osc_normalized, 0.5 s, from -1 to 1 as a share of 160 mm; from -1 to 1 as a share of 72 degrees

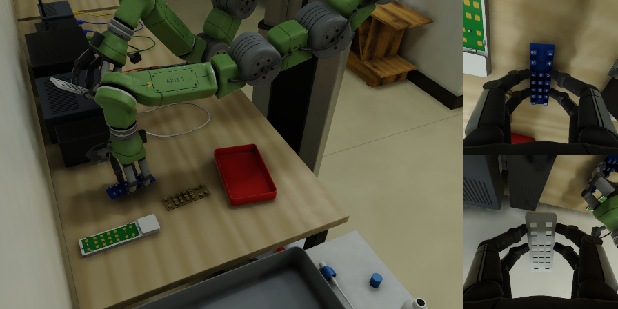R 483 -328 991, 63 -21 -75, 30 95 0, 39, tips 19 -26 145, 18 28 146, -18 28 146, -18 -27 145. L 544 -173 821, 0 -1 -100, -40 -91 0, 28, tips 18 22 146, 18 -22 146, -18 -23 146, -18 21 146. Base. Camera 1076 356 1555, -67 -33 -66, -48 88 4

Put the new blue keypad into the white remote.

[0.000, 0.000, 0.000, 0.000, 0.000, 0.000, 0.62, 0.000, 0.000, 0.000, 0.000, 0.000, 0.000, 0.000, 0.000, 0.000, 0.000, 0.000, 0.000, 0.000, -0.001, 0.394, 0.000, 0.000, 0.000, 0.79, 0.000, -0.008, -0.001, 0.000, 0.023, -0.011, 0.000, 0.026, -0.015, 0.000, -0.020, -0.011, 0.000, 0.000, 0.000]
